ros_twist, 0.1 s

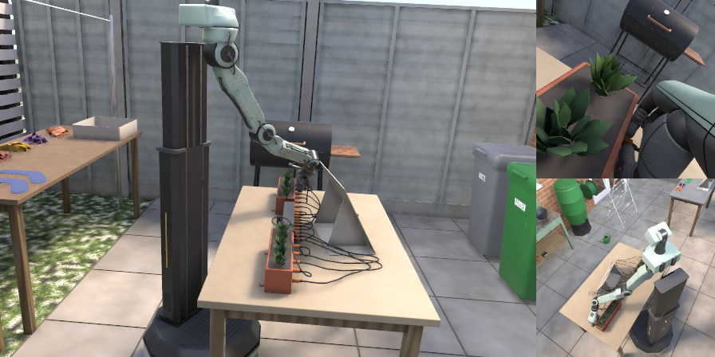R 198 565 26, -13 -3 -99, -48 88 3, 2, tips 19 41 128, 24 70 131, 8 54 76, -13 52 67. Base. Camera 1222 -1511 803, -48 82 -30, 85 52 5

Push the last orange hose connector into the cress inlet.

twist: {linear: {x: 0.012, y: -0.001, z: 0.018}, angular: {x: 0.00, y: 0.00, z: 0.00}}
gripper: {position: 0.002}
thumb: {thumb_x: 0.000, thumb_y: 0.000, thumb_z: 0.000}
index: {index_x: -0.001, index_y: 0.015, index_z: -0.006}
middle: {middle_x: 0.000, middle_y: 0.000, middle_z: 0.000}
ring: {ring_x: 0.000, ring_y: 0.000, ring_z: 0.000}
cmd_vel: {linear: {x: 0.000, y: 0.000}, angular: {z: 0.00}}
